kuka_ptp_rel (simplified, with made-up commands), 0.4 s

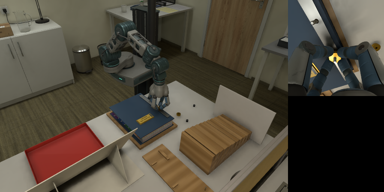R joints -20 -68 37 83 -1 60 -16, 228 511 837, 0 0 -100, -25 97 0, 19, tips 0 -20 155, 17 0 154, 0 18 155, -21 0 156. Torso joints 507. Base. Camera 930 1133 1597, -55 -59 -59, -72 69 -1

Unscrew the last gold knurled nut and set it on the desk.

PTP_REL {A1 0.81, A2 -1.03, A3 0.68, A4 -1.15, A5 0.07, A6 0.56, A7 -46.87}
GRIP(3.7)
SET_index({index_x -0.9, index_y 0.0, index_z 0.0})
